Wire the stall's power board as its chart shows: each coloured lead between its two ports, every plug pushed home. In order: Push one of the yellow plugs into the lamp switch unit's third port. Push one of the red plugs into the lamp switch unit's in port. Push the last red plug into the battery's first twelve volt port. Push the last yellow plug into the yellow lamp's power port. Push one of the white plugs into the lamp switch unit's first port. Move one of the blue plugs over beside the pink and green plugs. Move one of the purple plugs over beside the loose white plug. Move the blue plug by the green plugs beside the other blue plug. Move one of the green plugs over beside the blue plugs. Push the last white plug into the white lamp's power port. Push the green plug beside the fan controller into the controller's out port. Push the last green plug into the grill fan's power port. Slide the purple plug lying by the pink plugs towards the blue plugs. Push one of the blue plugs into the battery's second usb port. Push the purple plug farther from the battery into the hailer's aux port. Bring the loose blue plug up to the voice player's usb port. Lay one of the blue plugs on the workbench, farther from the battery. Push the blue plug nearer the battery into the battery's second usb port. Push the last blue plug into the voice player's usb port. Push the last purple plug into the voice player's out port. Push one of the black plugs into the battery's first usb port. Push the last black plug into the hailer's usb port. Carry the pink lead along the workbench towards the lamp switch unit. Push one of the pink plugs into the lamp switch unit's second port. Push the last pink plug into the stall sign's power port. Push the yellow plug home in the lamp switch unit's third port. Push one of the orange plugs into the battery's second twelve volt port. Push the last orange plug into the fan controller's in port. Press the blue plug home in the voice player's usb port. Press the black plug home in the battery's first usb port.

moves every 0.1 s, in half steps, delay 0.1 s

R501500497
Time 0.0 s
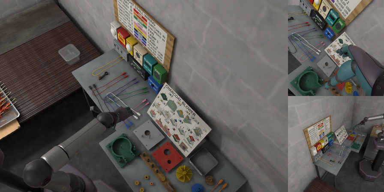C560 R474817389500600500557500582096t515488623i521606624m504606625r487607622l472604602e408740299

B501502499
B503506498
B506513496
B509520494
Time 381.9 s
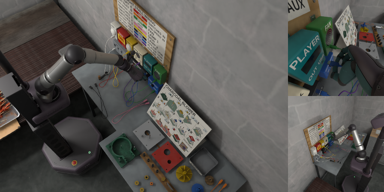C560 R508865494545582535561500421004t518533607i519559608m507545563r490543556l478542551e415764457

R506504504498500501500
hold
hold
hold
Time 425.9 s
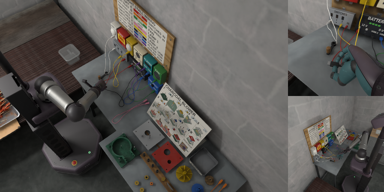C560 R421902497466586537566494575004t519533606i518560608m506543565r490541558l479541552e416800392

R545438483503550503500m500501499r500501499l500501499
R547446489503550501500m500501499
R550454494503550501500
R549458499502550499500r499501499
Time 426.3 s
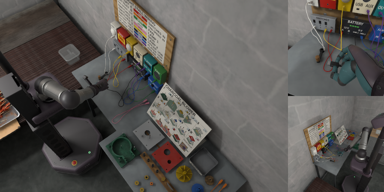C560 R429892495475585546583494555004t519533606i518560608m506545563r490542556l478542551e412781401

R550460501502550499500
R548460502502550499500i501493496
R548460502502552499500i501493497r500501500
R548460502502552499500
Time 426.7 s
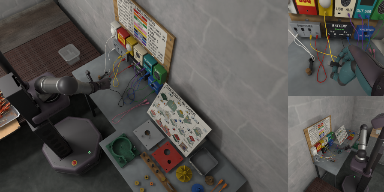C560 R437886495488584552595494531005t519533606i518560608m506545563r490543556l478542551e410769414

R549462503503550501500
R550462505501550502500t500506497i502492496
R550464512501550502500i502493496
R546464518501548502500t499505498i501493497
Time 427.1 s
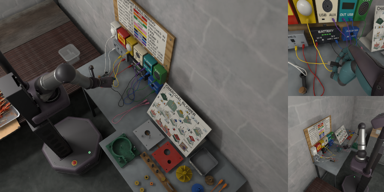C560 R446880495503584555600495503005t519533606i518560608m506545563r490543556l478542551e408761427

R545468525501548502500t500506497i501492496
R545468531499548503500t500508496i501491495
R545470535499548503500t500505498i501494497
R543470541499546503500t500506497i501492496
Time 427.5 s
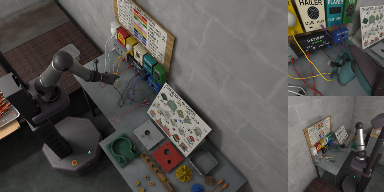C560 R454875499516584552597496477005t518533606i518559608m506545563r490543556l478542551e404755441

R542470543500546504500t500508496i502491495
R544470542500546504500t500509495i502490494
R544472542500546504500t500508496i502491495
R543472541498546505500t500506497i501492496
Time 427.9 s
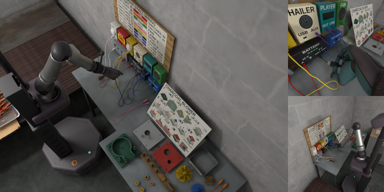C560 R462870505526584547589498454004t518533606i518559608m506545563r490543556l478542551e400752455

R544474542498546505500t500505498i501494497
R544474542499546507500
R549482551500540504500
R557490559500534504500
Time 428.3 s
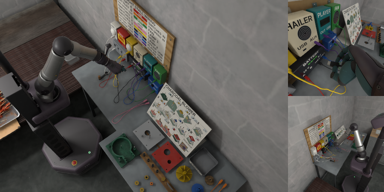C560 R469866511535585538575499434005t518533607i518559608m506545563r490543556l478542551e401754463

R564500565501526502500
R567506563501520502500
R560506555500514500500t500506497i501493496
R551506544t500507496i502492495
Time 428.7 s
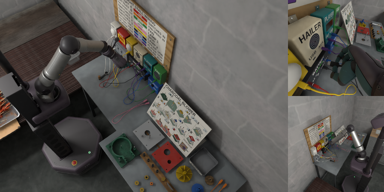C560 R479865521539586532563501422005t518533607i518559608m506545563r490543556l478542551e408760470

R533502527t500506497i501493496
Rt500505498i501494497
R506498504502502499500
hold
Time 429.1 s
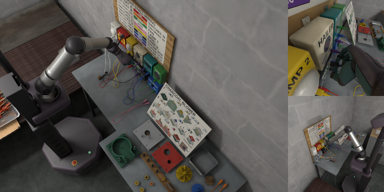C560 R486866527540586531560500420005t518533606i518559608m506545563r490543556l478542551e412765474

hold
hold
hold
hold
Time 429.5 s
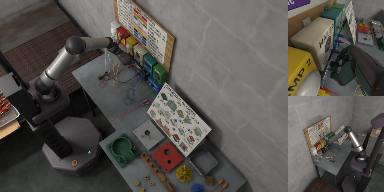C560 R486866527541586531559501420005t518533607i518559608m506545563r490543556l478542551e412766474

hold
R504500500500504500500t500507496i502492495
R508502503500506500500t500508496i502491495
R510502504
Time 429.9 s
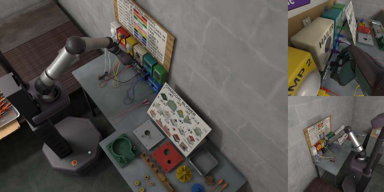C560 R486866527541586531559501419005t518533607i518559608m506545563r490543556l478542551e413766474

R510500504
R509498505500504500500
R505496507
R506496508500504500500t501509496i502490495
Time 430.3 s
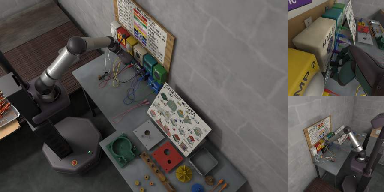C560 R488866528541586530557501418005t518533606i519559608m506545563r490543556l478542551e414767476

Rt502511495i502488494
R506498508t502512493i502487492
R506498508t503514493i502485491
R508498510t503516492i502484490
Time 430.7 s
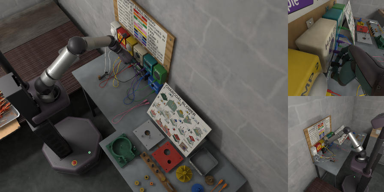C560 R488866529542586529556500417004t517533606i519559608m506545563r490543556l478542551e414768476

R508498510t504517490i503482488
hold
hold
hold
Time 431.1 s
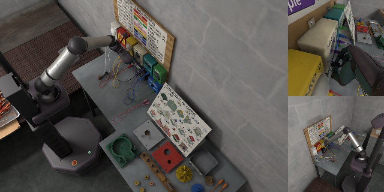C560 R489866529542586528555500417004t516533606i519560608m506545563r490543556l478542551e415769477

R508498508t505519489i504480487
R508498510t505520488i504479486
R509498511t505521488
R511498511
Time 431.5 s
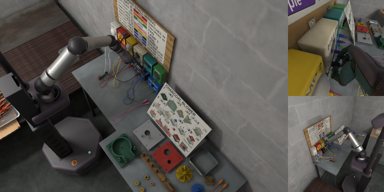C560 R489866529542586528555500417004t516533606i518560608m506545563r490543556l478542551e415769477

R511498511
R511498511
hold
R508500508
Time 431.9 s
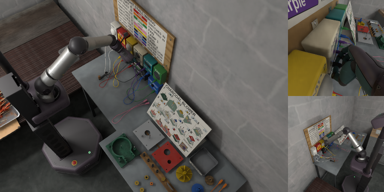C560 R490866531542586528555500417004t516533606i519560609m506545563r490543556l478542551e415770478

R505498507
hold
hold
R504498505t503511495i502488494
R503498501t501500500i500499500
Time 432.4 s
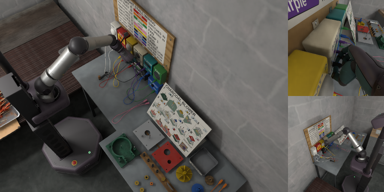C560 R491866531542586528555500417004t516533606i519560609m506545563r490543556l478542551e415770478

R502498499t500498500i500502500
Rt500495502i499504500
R498500494504496494500t500493501i499507499m500499503r500499502l500499501
R492496490508492488500t501495500i499505499m500499506r500497504l501497503
